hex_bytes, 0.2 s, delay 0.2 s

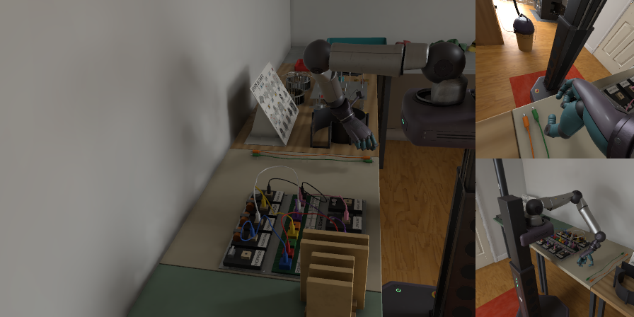R 447 799 1589, 25 94 24, 51 8 -85, 22, tips 17 21 107, 17 73 108, 6 44 75, -10 40 66, -21 39 60. Base. Camera 885, -3 46 89, 100 6 0

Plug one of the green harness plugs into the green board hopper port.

8088018457F57FB7DCC52800800800800800800800800800800800800800800800800800800
